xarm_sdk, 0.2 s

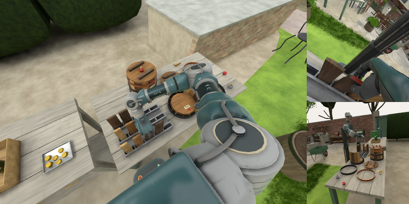R 304 -119 199, 0 -1 -100, -100 -1 0, 15, tips 15 31 124, 24 61 126, 6 61 126, -10 40 66, -22 39 60. Base. Head -31 58. Camera 112 -40 836, 45 -28 -85, -52 -85 0
arm.set_servo_cartesian([304.4, -119.3, 198.5, -179.9, -0.5, -89.5])
arm.set_gripper_position(132)
arm.move_thumb(15.1, 30.8, 124.4)
arm.move_index(23.5, 60.7, 125.7)
arm.move_middle(6.2, 60.7, 126.0)
arm.move_ring(-9.7, 40.1, 65.8)
arm.move_little(-21.5, 39.4, 59.9)
base.move(0.0, 0.0, 0.0)
head.move(-31.4, 57.8)

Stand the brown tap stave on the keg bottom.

arm.set_servo_cartesian([304.5, -119.2, 198.5, -180.0, -0.5, -89.5])
arm.set_gripper_position(0)
arm.move_thumb(15.1, 34.8, 124.4)
arm.move_index(23.5, 54.7, 125.7)
arm.move_middle(6.2, 54.7, 125.0)
arm.move_ring(-9.8, 39.9, 65.0)
arm.move_little(-21.4, 39.5, 59.9)
base.move(0.0, -0.1, 0.0)
